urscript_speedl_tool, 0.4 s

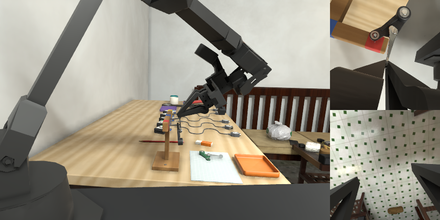R 719 26 671, -4 100 5, -100 -4 -1, 66. L 42 102 531, -83 55 11, -8 7 -99, 1. Camera 278, 0 18 98, 100 -2 0

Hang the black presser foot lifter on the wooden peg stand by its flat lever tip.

speedl(in_tool([0.000, 0.000, 0.000, 0.00, 0.00, 0.00]), a=5) # right
rq_move(0) # right
speedl(in_tool([-0.009, -0.001, 0.016, -0.04, -0.02, -0.01]), a=5) # left
rq_move(255) # left
